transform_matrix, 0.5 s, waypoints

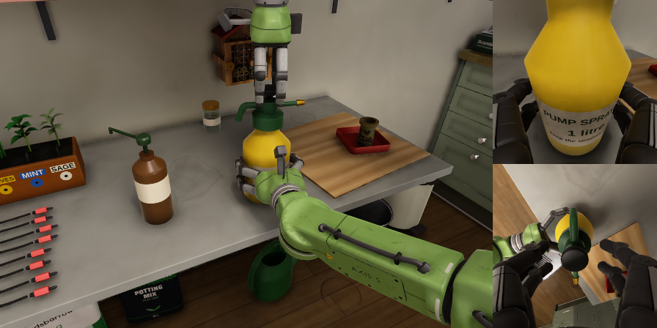R 592 53 249, 0 0 -100, 73 -68 1, 69, tips 19 -43 147, 18 42 147, -18 43 147, -18 -42 147. L 592 54 73, 83 -52 -20, -53 -85 0, 91, tips 19 55 147, 18 -52 147, -18 -52 147, -18 54 147. Base. Camera 185 495 479, 60 -57 -56, -69 -73 0
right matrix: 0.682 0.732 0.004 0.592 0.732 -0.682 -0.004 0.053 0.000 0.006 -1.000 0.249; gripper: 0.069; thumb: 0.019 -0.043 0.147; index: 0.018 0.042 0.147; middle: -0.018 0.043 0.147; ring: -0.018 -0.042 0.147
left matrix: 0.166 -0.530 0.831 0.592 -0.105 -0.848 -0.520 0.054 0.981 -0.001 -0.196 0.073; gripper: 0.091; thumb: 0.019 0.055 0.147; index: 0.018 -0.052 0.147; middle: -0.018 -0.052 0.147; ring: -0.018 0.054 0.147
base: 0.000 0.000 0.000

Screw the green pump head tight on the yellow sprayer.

right matrix: 0.432 0.902 0.001 0.592 0.902 -0.432 -0.006 0.053 -0.005 0.004 -1.000 0.197; gripper: 0.059; thumb: 0.019 -0.036 0.147; index: 0.018 0.035 0.147; middle: -0.018 0.036 0.147; ring: -0.018 -0.035 0.147
left matrix: 0.167 -0.530 0.831 0.591 -0.102 -0.848 -0.520 0.054 0.981 0.002 -0.196 0.073; gripper: 0.076; thumb: 0.019 0.022 0.144; index: 0.017 0.001 0.133; middle: -0.019 0.003 0.133; ring: -0.019 -0.007 0.132
